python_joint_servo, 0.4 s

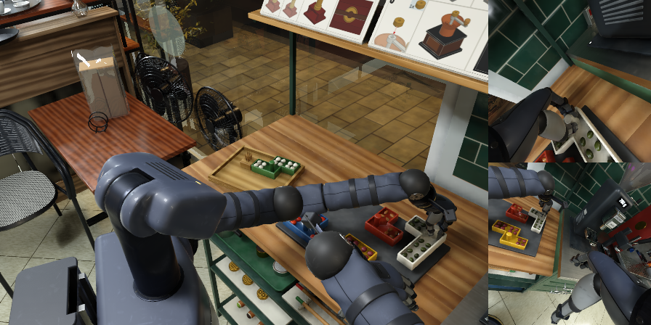R joints 114 35 -82 131 -98 97 -85, 405 -76 1090, 0 0 -100, 100 0 0, 96, tips 15 -12 123, 21 106 124, 4 106 125, -13 107 122, -28 104 102. L joints 70 11 -45 52 28 -74 33, 765 148 921, 1 0 -100, -99 -10 -1, 8, tips 15 -34 125, 24 -56 126, 6 -58 125, -9 -41 58, -21 -40 53. Torso joints 645. Base. Camera 90 -434 1761, 21 77 -60, 95 -31 -7
right.servo_j([1.982, 0.617, -1.433, 2.293, -1.714, 1.697, -1.488])
right.gripper.move(0.096)
right.move_thumb(0.015, -0.012, 0.123)
right.move_index(0.021, 0.106, 0.124)
right.move_middle(0.004, 0.106, 0.125)
right.move_ring(-0.013, 0.107, 0.122)
right.move_little(-0.028, 0.104, 0.102)
left.servo_j([1.216, 0.194, -0.793, 0.906, 0.492, -1.287, 0.570])
left.gripper.move(0.008)
left.move_thumb(0.015, -0.034, 0.125)
left.move_index(0.024, -0.056, 0.126)
left.move_middle(0.006, -0.058, 0.125)
left.move_ring(-0.009, -0.041, 0.058)
left.move_little(-0.021, -0.040, 0.053)
torso.move(0.645)
base.move(0.000, 0.000, 0.000)

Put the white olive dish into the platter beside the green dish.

right.servo_j([1.982, 0.617, -1.433, 2.295, -1.714, 1.697, -1.486])
left.servo_j([1.249, 0.191, -0.781, 0.911, 0.501, -1.328, 0.559])
left.gripper.move(0.000)
left.move_thumb(0.017, -0.053, 0.119)
left.move_index(0.022, -0.046, 0.123)
left.move_middle(0.005, -0.051, 0.122)
left.move_ring(-0.010, -0.042, 0.057)
left.move_little(-0.022, -0.042, 0.051)
